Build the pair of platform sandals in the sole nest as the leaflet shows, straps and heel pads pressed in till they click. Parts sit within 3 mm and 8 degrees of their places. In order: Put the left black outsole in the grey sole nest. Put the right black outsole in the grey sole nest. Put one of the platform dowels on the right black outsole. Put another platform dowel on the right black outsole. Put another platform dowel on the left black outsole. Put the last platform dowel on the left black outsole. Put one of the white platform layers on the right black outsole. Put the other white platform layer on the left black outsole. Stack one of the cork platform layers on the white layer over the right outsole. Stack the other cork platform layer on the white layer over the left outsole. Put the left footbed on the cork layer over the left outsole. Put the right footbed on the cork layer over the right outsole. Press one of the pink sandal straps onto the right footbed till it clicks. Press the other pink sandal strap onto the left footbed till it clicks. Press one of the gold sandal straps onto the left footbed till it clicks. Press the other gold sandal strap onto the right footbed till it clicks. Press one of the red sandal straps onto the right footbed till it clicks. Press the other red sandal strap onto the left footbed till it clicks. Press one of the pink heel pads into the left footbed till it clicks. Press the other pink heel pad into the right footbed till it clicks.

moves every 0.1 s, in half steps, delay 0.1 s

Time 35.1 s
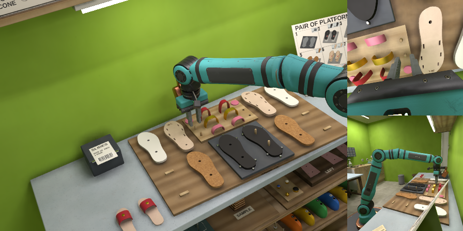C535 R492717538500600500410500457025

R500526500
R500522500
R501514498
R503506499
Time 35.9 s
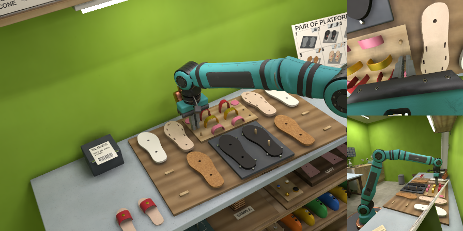C535 R492722538500600500410500457006

hold
R501492498
R501486498
R501474498
R504464497
R516458485
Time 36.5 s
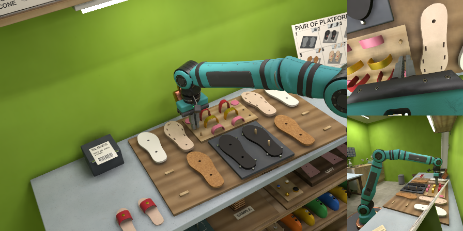C535 R492721538500600500410500457006

R532458469
R560462440
R582466415
R599478399
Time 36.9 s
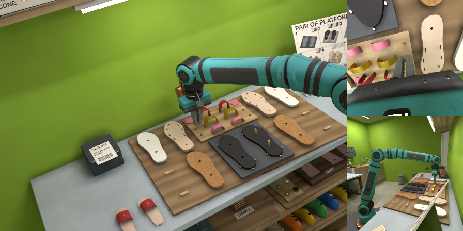C535 R496715534500600500410500457006

R604488394
R599498399
R590504408
R572508428
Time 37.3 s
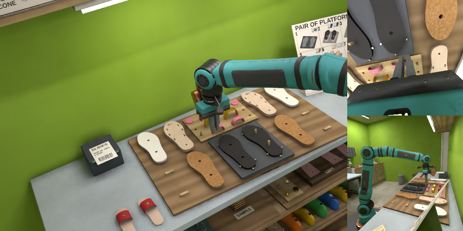C535 R512712518500600500410500457006

R552512447
R530512470
R514510485
hold
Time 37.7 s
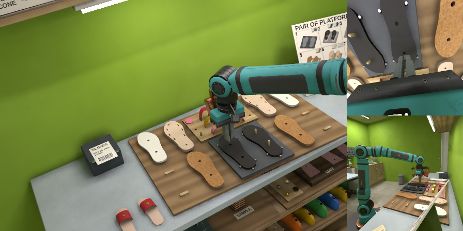C535 R522714508500600500410500457006

hold
R503498499
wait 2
R503502499
R503506499
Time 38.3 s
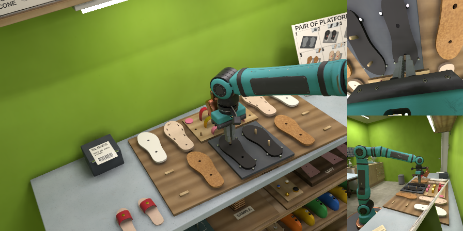C535 R522715507500600500410500457006

R503510499
R503512499
R501510498
R501508498
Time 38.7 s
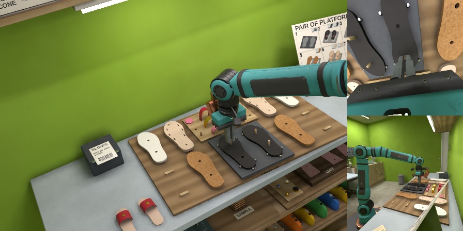C535 R522717507500600500410500457006

hold
hold
hold
R502498501500500500510
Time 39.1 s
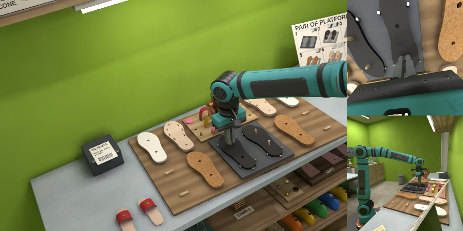C535 R522718507500600500410500457006

hold
hold
hold
R501496498
R501482498
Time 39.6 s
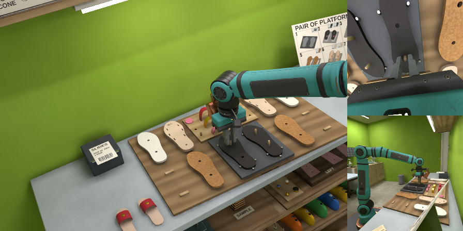C535 R522718507500600500410500457016

R500468500
R489454510
R471454524
R442468548
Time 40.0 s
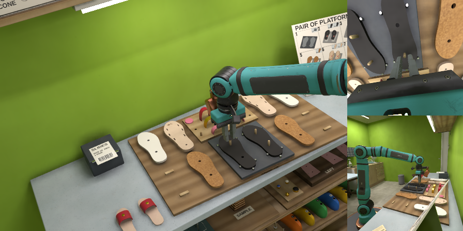C535 R521713508500600500410500457016

R419486568500500500509
R405506579
R405518579
R418526570
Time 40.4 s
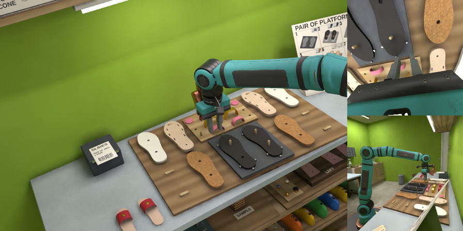C535 R509711519501600500410500457025

R434526555
R459522536
R477514520
hold
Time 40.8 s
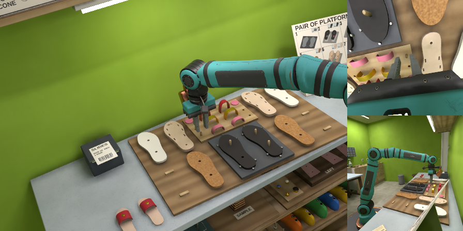C535 R498716527501600500410500457025

hold
R500498500
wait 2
R501508498
R503518499
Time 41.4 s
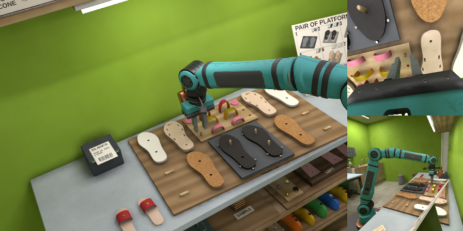C535 R497717528500600500410500457025

R503526499
R503528499
R501522498
R501514498
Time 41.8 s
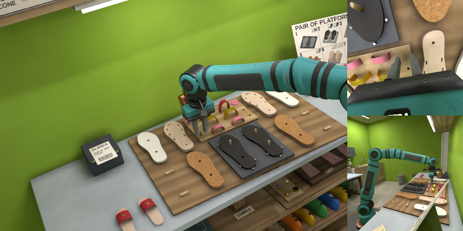C535 R497721528500600500410500457025

hold
R502502501500500500475
hold
hold
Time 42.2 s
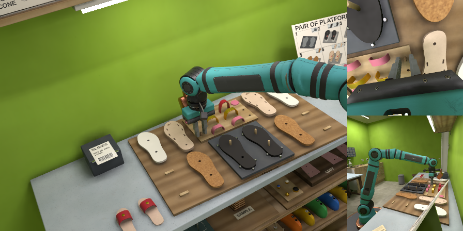C535 R497722528500600500410500457011

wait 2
R501492498
R501486498
R501474498
R504466495
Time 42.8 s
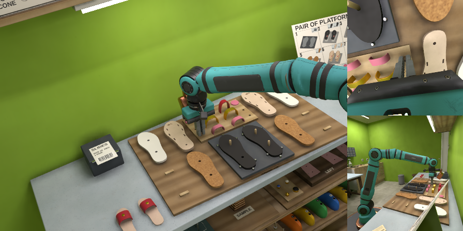C535 R497722528500600500410500457006

R518462482
R536462462
R566466427
R592470395
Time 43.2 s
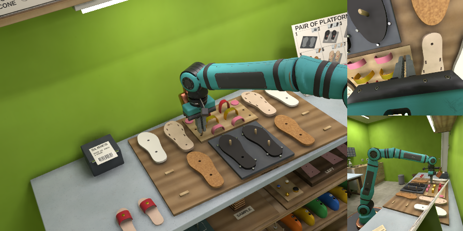C535 R499717526500600500410500457006

R610478375
R616486369
R610496375
R601502386
